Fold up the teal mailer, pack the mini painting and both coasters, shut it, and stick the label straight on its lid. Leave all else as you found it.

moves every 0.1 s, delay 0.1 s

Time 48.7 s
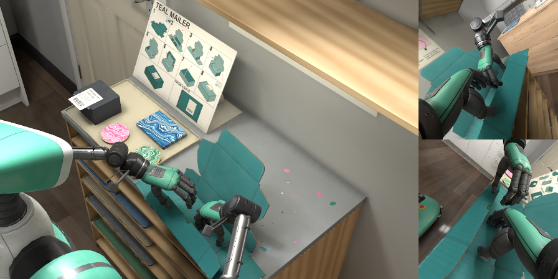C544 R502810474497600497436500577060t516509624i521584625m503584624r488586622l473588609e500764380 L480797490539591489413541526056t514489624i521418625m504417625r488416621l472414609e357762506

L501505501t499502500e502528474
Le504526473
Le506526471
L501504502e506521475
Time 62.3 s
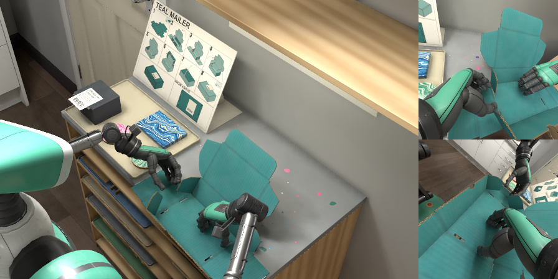C544 R504810473497600496428500570059t517510624i521584625m504584624r488586622l473588609e500762382 L472798513539564433424482438038t515480625i521426626m504428626r488427621l472425609e357774495

L489502486507500492500t501488497i500509498m500505498
L489503485507500491500t500499500i500501500m500501500
L489503486507500491500t499500500
L489503486507500491500t499504501
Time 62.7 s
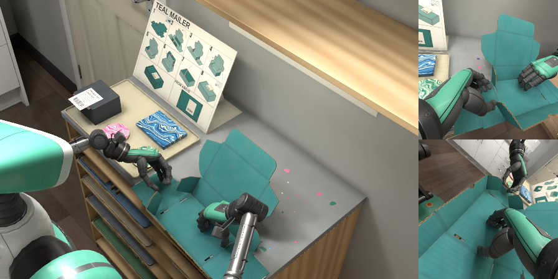C544 R504810473497600496428500570059t517510624i521584625m504584624r488586622l473588609e500762382 L466799510546565439423495437026t516473623i521433625m504431624r488429621l472427609e348774490

L492503485506500492500
L498503485505500493500
L512501486503500496500
L524499487
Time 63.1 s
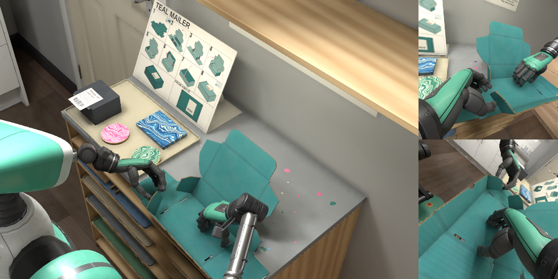C544 R504810473497600496428500570059t517510624i521584625m504584624r488586622l473588609e500762382 L463800504554564445423510437032t515477624i521429626m504430625r488429621l472427609e340775483

L526499486
L521501483500500500500
L516501480t501500500
L512501479
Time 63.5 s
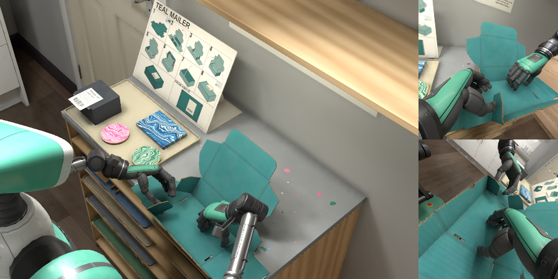C544 R504810473497600496428500570059t517510624i521584625m504584624r488586622l473588609e500762382 L471799498554564446423512437033t514477624i521429626m504430625r488429621l472427609e346779481

L508501482
L505502488
L501502497
L498501505
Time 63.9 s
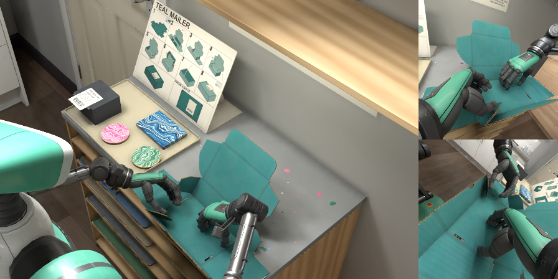C544 R504810473497600496428500570059t517510624i521584625m504584624r488586622l473588609e500762382 L475799490555564446423513437032t515477624i521429626m504430625r488429621l472427609e348782478

L494500513
L491500518
L490501520t500501501
L490500520500501500500
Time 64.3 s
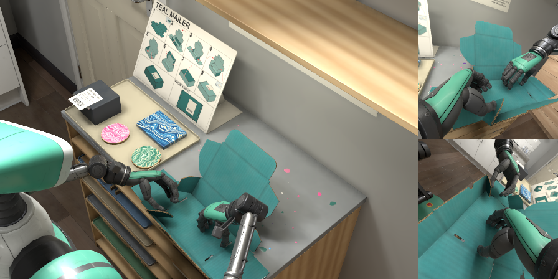C544 R504810473497600496428500570059t517510624i521584625m504584624r488586622l473588609e500762382 L472799494555564446423513437032t515477624i521429626m504430625r488429621l472427609e346780480

L493495520503504501500
L496489521506507503500
L497486521507509504500
L498487519507509503500t500500499
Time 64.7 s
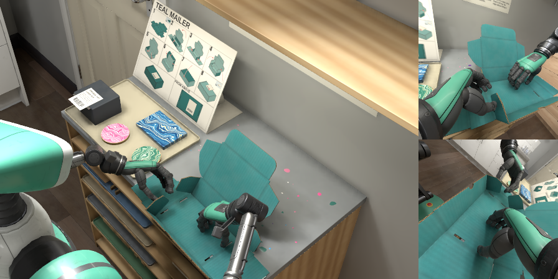C544 R504810473497600496428500570059t517510624i521584625m504584624r488586622l473588609e500762382 L468797502551567446420514442033t515478625i521429626m504430625r488429621l472427609e344776486

L499492512504506502500
hold
L501500501
hold
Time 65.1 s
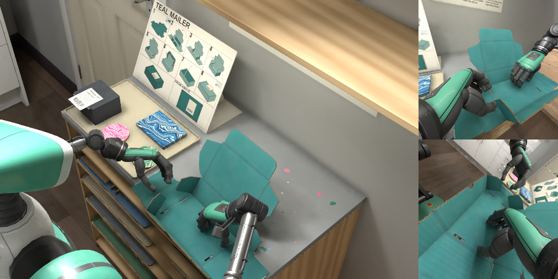C544 R504810473497600496428500570059t517510624i521584625m504584624r488586622l473588609e500762382 L467794507544572446415515450033t515478624i521429626m504430625r488429621l472427609e346772492

L502500501501501500500t500501500i500498500m500498500r500498500l500498500
L504496500506506499500
R502508498500501501500 L507492498510511498500
R501497497501504500500 L509489497512514498500
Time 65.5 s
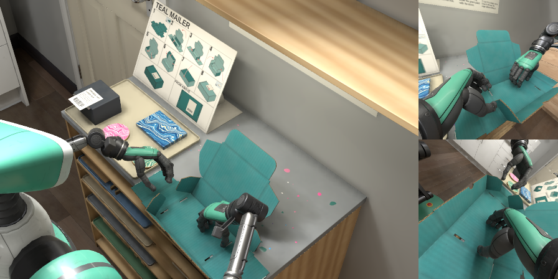C544 R504810473497600496428500570059t516510624i521584625m504584624r488586622l473588609e500762382 L467792507542574448413518455035t515478624i521428626m504428625r488427622l472425609e346772492

R501484495502507499500 L509488497513515497500
R500473494503509499500 L507487497513515497500
R499470492504511500500t500499500i500501501m500501501 L506487495513514497500
R499477488504514504500e504498473 L506487495513514497500
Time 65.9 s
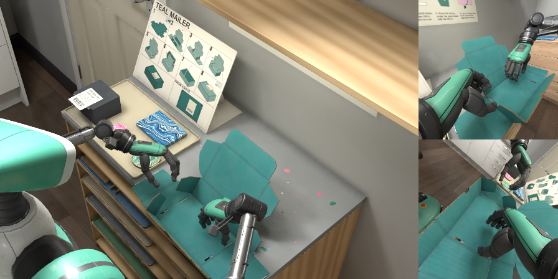C544 R505803471498600499436499577060t515509625i521584625m504585625r488586622l473588609e502762376 L470788506535582454406527478036t515479624i521427626m504428625r488427622l472425609e351771497

R501483486504516507500i500501500 L506488495513514497500
R503487484504517508500 L507490496513515498500
R503488484505517508500 L508492494513515499500
R502488483505517509500 L508495493513515500500
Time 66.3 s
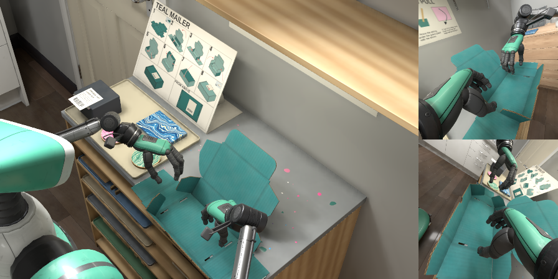C544 R505796466490599507455490589062t515509625i521586625m504586626r488586622l473588609e502762364 L473784504529589464405532504036t515479624i521427626m504428625r488427622l472425609e357769500

R501488483505517509500 L508498491513515500500
R501487483505517508500 L508499490512515501500
R502488483505517508500 L509499490512514501500
R502488483505516509500 L509499491513514501500
